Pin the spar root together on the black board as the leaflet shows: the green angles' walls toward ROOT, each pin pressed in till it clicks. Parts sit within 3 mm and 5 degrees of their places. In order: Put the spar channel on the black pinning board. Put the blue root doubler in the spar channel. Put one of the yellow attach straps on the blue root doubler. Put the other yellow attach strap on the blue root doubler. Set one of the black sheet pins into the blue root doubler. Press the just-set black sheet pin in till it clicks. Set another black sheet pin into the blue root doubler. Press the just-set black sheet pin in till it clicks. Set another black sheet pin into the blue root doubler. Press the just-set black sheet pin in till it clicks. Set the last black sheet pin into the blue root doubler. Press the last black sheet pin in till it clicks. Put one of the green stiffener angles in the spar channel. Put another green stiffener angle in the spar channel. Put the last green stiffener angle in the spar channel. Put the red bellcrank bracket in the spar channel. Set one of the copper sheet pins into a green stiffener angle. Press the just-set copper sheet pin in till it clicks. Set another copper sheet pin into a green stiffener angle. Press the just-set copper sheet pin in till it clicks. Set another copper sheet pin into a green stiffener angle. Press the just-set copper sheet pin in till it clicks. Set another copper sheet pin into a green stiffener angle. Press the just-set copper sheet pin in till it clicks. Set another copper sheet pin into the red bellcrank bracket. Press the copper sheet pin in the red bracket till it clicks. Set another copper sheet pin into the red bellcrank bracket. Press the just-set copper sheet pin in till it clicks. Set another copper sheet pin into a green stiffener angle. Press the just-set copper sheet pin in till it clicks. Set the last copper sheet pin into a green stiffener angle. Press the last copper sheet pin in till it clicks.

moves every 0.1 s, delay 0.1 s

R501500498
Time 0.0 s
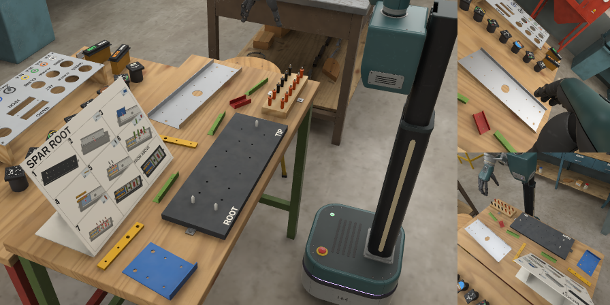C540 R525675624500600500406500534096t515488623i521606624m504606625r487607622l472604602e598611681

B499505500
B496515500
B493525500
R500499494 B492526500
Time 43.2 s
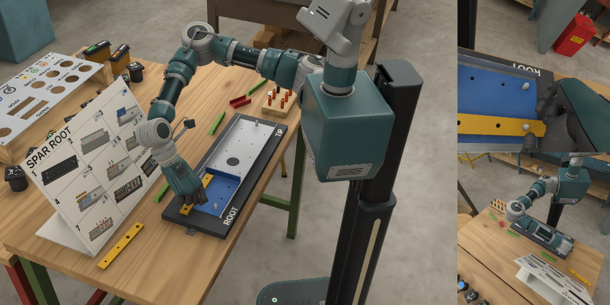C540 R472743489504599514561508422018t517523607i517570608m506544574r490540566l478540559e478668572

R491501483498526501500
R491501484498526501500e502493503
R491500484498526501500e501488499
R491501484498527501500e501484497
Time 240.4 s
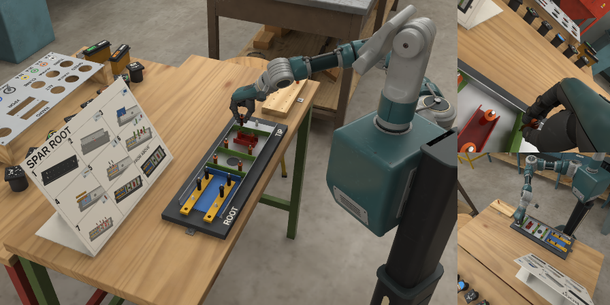C540 R509737577494600503408494540003t515537624i523552625m506557625r490541560l479540554e615674573

R501506498t501513496i499495498r500501497l500501498
R500507499t501514495i498494497m499492496
Rt501516494i498493497m499491496l500501498
Rt501517494r500501499
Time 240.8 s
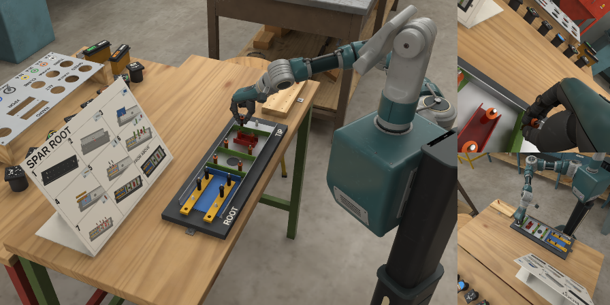C540 R509738577494600503408493540001t515537624i523551625m506556625r490542557l478542552e615675573

R500503498m500491496l500500499
hold
Rt501512496i499496498m500493497
R500501498t500504499i500498500m500497499
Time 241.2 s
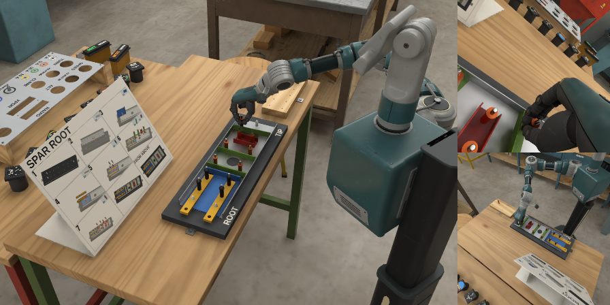C540 R509739577494600503408493540001t515538624i524551625m506557625r490543556l478542551e615675573

R500500498t500499500i500501500m499500500
R499499498t500499500i500501500m499501500
R499497498t500498500i500502500m500502500
R500490499t500498500i500503500m500503500
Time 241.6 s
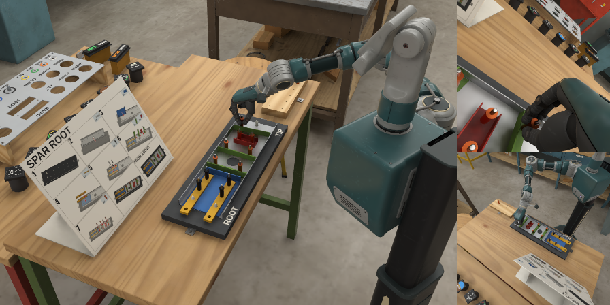C540 R509738577495600503408494540004t515536624i524552625m505558625r490543556l478542551e615675573

R500482499t500495500i501508500m500506500r500499501l500500501
R502479498499500497500t500491500i501514500m500509500r500500503l500499503
R505482496497500494500i500511500m501507500r500499504
R508489495498500495500t500496500m501502500r500499503l501498505
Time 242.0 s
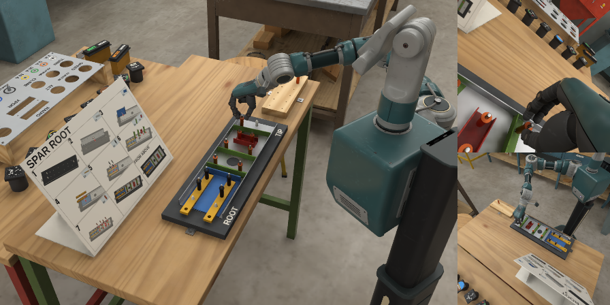C540 R509732576497600502408497540020t515529624i525563625m506566625r490543558l478541553e615670572

R510497495r500497504l500500503
R508503496t500501500r500498504l500500503
R503506498l500500502e502500500
R500508498r500500502
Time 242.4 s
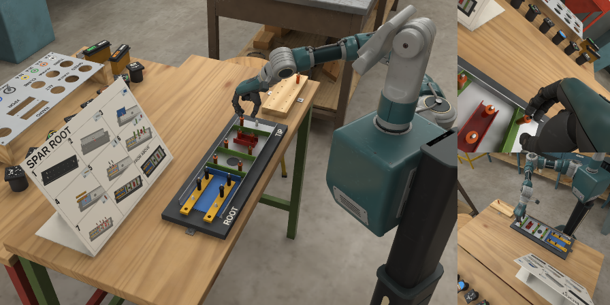C540 R513731575500600500408500540024t515527624i524566625m506566625r490540563l478540557e617670572

R499508498r500500502l501500501
R500508498r500500502l501500501
R501508499i499500500
R501508500l500499501
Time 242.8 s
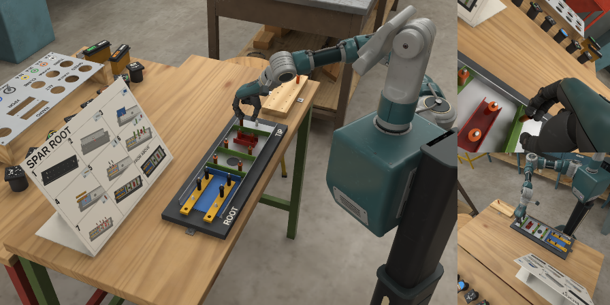C540 R513734575500600500408500540023t515527624i524566625m506565625r490540565l479540558e617671572

R501511500m500502501
R502513500i500501501
R502515500i500502501m500503501
Ri500503502m500504502
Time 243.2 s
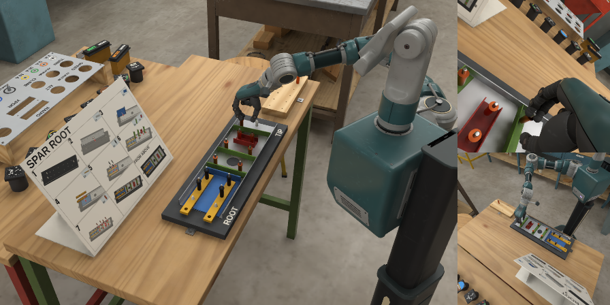C540 R513735575498600501408498540022t515527624i524564624m506564624r490540566l478539559e617672573

R502513500i500504502m500505502
hold
Ri500505502
R502510499i500506502m501505502
R502504498m501505502
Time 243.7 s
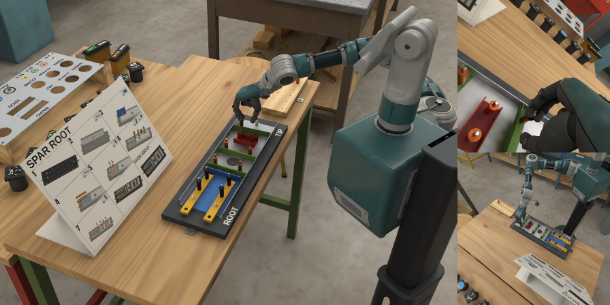C540 R513735575498600501408498540022t515527624i523564625m506565625r490540566l478539559e617672573

R501497498i500507502m501505502
R500491498i500506501m501504501
R500484499
R505477505500500500500i500501499m500501500
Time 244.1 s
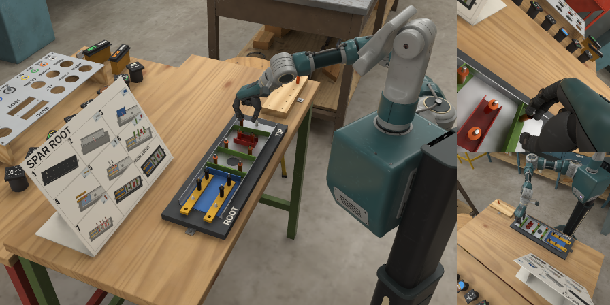C540 R513733575500600500408500540028t515527624i524570627m507570627r490540566l478539559e617670572

R513477514i500497499m500498499e515489499
R521485527i500496499m499497499e521494499
R526494536500500501500m500497499e525502499
R528500540e526505498
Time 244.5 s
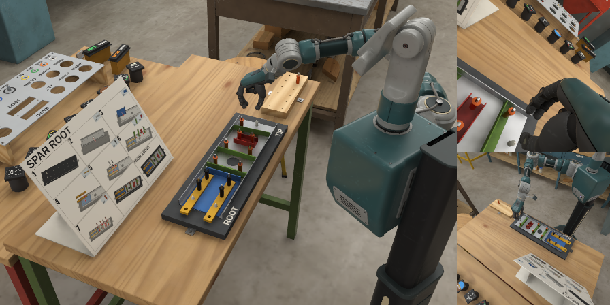C540 R521725586499600500408499540025t515527624i524567626m506568626r490540566l478539559e626668572

R529502540501500501500m500499500e525505497
R529503539
R529503539
R529503539500500501500
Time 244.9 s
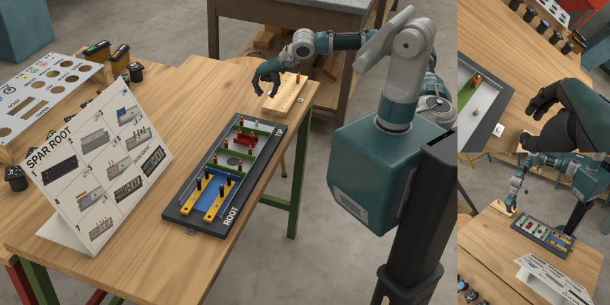C540 R532726602498600501408498540024t515527624i524567626m506567626r490540566l478539559e635671571

R529503539
R529503539501500501500
R528503539e506506498
R528503539501500501500e501505500
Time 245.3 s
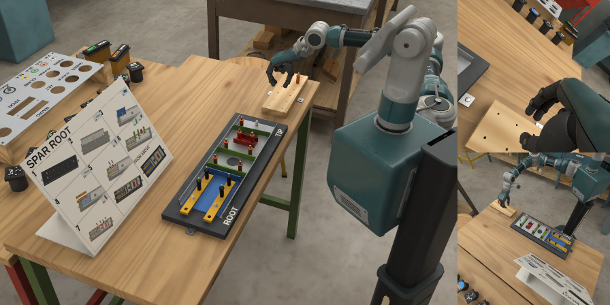C540 R546728622496600501408496540024t515527624i524567626m506567626r490540566l478539559e640674570

R528502539
R529504538501500501500
R527506536
R520511526
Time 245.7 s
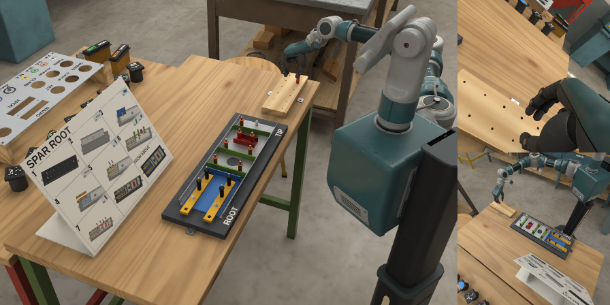C540 R559730640495600502409494540024t515527624i524567626m506567626r490540566l478539559e638678570

R511516514
R504518504
R501517499
R500510498
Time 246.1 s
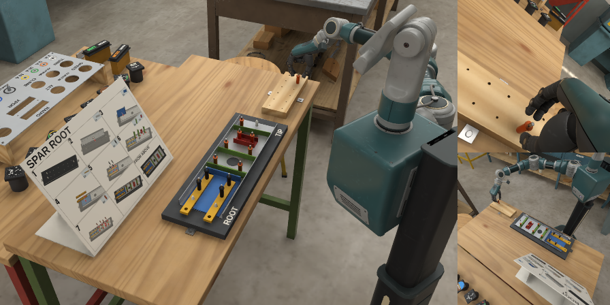C540 R562737644495600502408495540024t515527624i524567626m506567626r490540566l478539559e636683570

R499503498
hold
hold
R500499499t500503500i500497500m500497500
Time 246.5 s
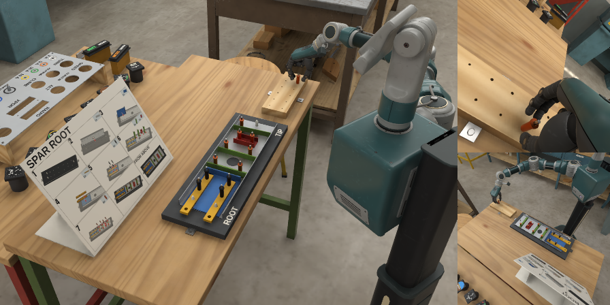C540 R562739644495600502409494540024t515527624i524567626m506567626r490540566l478539559e636683570

R500499499500500501500t500505500i500494500m500494500
hold
Rt500504500i500494500m500494500
Rt500504500i500494500m500494500
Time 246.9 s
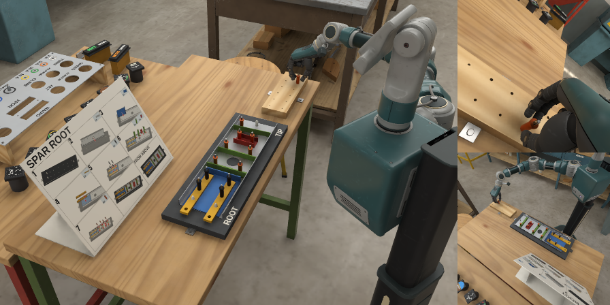C540 R562739645494600502409494540015t515532624i524561626m506561626r490540566l478539559e636683570

Rt500504500i500494500m500494500
Rt500504500i500494500m500494500
R500496498t499500500i500494500m500499500
R499483498t500504499i500498499m500497498
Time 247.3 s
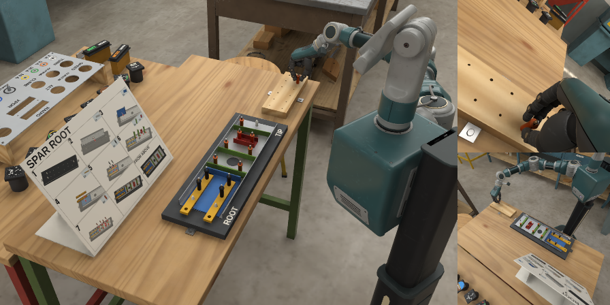C540 R562738645494600502409494540006t516534625i524555626m507556627r490540566l478539559e636683570

R498469494t500506498r500501498l501500498e503486500
R492468481t501508498i499499499m500495498r500500497e510481499
R485476466l501500497
R480488457r500500497
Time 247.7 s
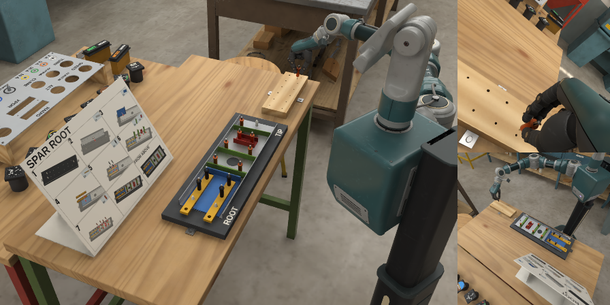C540 R559728639494600502409494540005t516535624i524554626m507556626r490540564l479539557e641676569

R479498453i500497499l500501498
R478503452
R478503451
R478502452e502493499
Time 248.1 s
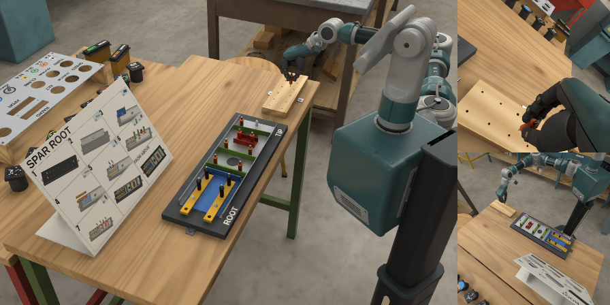C540 R550727619494600502409494540004t516535625i524553626m507555626r490540561l479540555e646674568

R478502452500500499500
R477502451
R478503451
R478503452
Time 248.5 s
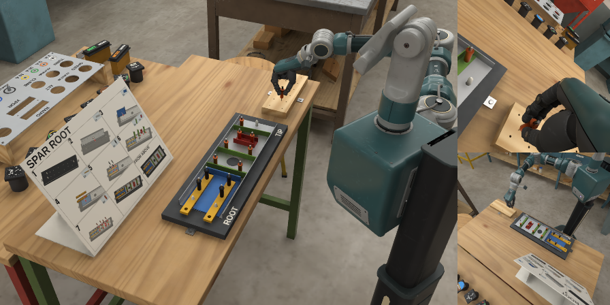C540 R540728599495600502408495540004t516535625i524553626m507555626r490540561l479540555e644672568

R478503452
R478503453e482499505
R480505456e482499504
R485509466e485503504
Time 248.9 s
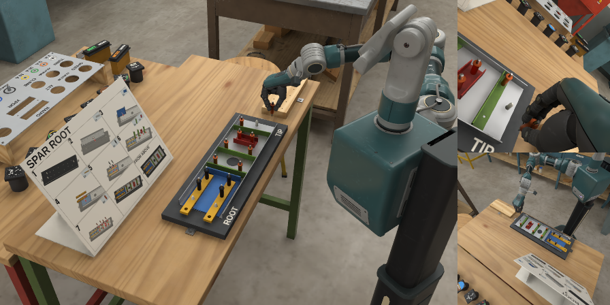C540 R530731576495600502408495540004t516535625i524553626m507555626r490540561l479540555e637672570

R491513479e490507502
R496508490
R499504496
hold
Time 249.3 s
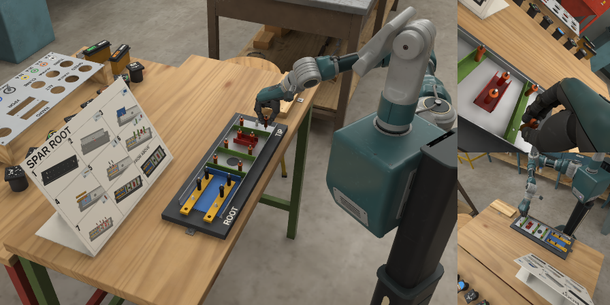C540 R528734571495600502408495540004t516535625i524553626m507555626r490540561l479540555e634673571

hold
R499501496
R497503494501500499500
hold
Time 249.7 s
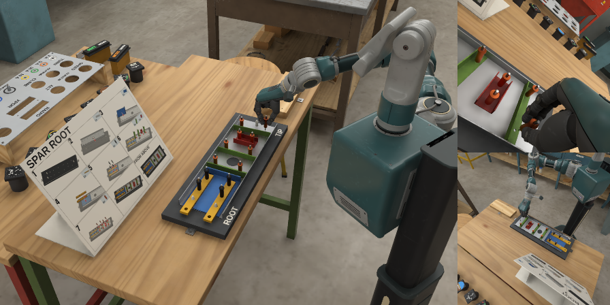C540 R527735570496600502408495540004t516535625i524553626m507555626r490540561l479540555e633674571

hold
hold
hold
hold
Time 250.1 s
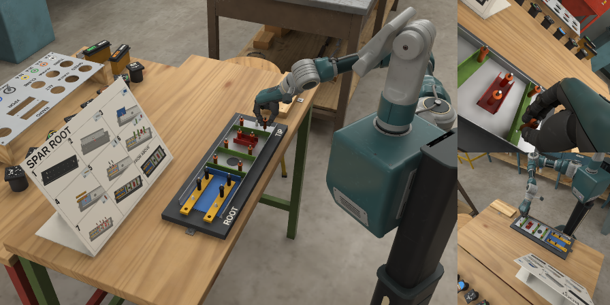C540 R527735570496600502408496540004t516535625i524553626m507555626r490540561l479540555e632674571

R500501498
R500502498501500500500
R500503499
R500503499
hold
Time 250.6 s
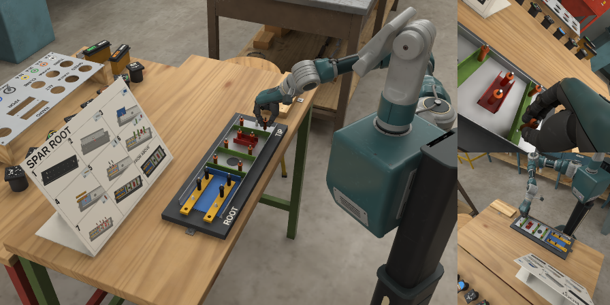C540 R527736570496600503408495540004t516535625i524553626m507555626r490540561l479540555e632674571

R500501498
R499500497
R499500496
R499500496
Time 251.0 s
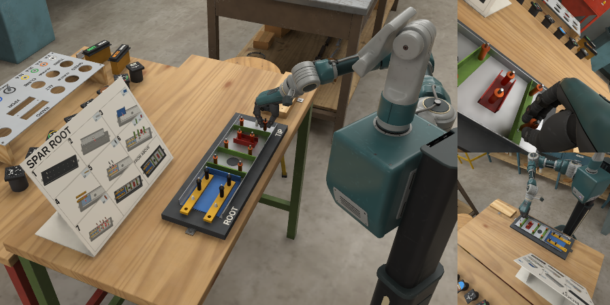C540 R527737570496600503408495540004t516535625i524553626m507555626r490540561l479540555e632675571

R499500496
hold
hold
hold
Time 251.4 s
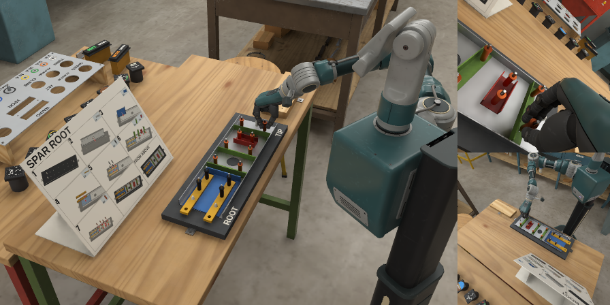C540 R527737569496600503408495540004t516535625i524553626m507555626r490540561l479540555e632675572

R500500499
hold
hold
hold
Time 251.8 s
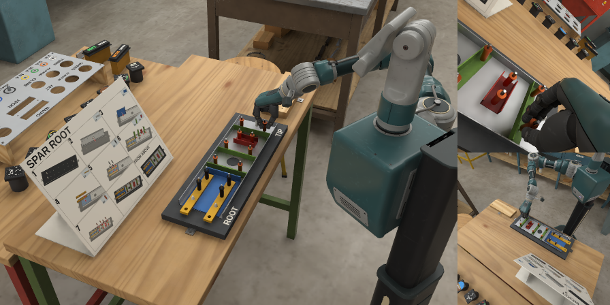C540 R527737569496600503408495540004t516535625i524553626m507555626r490540561l479540555e632675572

R500501498t501511497i499497499m499493497r500501499l500500499
Rt501514495i498495498m499492496r500501498l500501498
R500503498t501514495m499491496r500500497
R500505498r499501497l500501498
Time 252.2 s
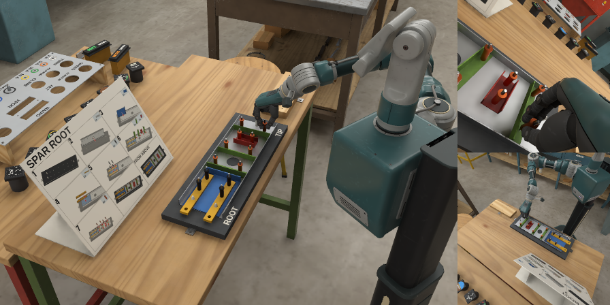C540 R527738569496600503408495540003t516536624i524553625m507555626r490541559l478541553e632675572

R501506499t501514495l500501498
R501506499t501516495i499494498m499490496r500501498
R501506499500500499500t501517494i499493498m499490495r500501498
Rt501518494m499489495l500500499
